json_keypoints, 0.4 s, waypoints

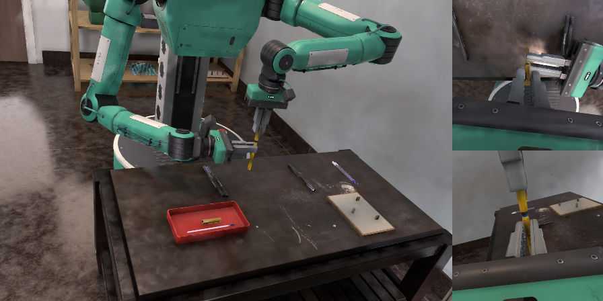R 472 38 112, 16 99 -1, 99 -17 -1, 9. L 473 46 180, -1 -1 -100, -16 -99 1, 10. Base. Camera 1274 -465 641, -76 40 -51, 37 91 17
{"right": {"points": [451.9, -80.2, 112.9, 457.3, 40.5, 112.4, 486.1, 35.7, 112.1]}, "left": {"points": [475.2, 47.4, 300.1, 471.0, 31.0, 180.3, 475.8, 60.7, 179.9]}, "base": [0.0, 0.0, 0.000]}

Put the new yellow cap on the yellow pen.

{"right": {"points": [451.9, -80.1, 113.1, 461.7, 39.9, 112.5, 481.6, 36.6, 112.2]}, "left": {"points": [475.3, 47.4, 290.4, 471.9, 35.7, 170.5, 475.2, 55.8, 170.2]}, "base": [0.0, -0.1, 0.000]}
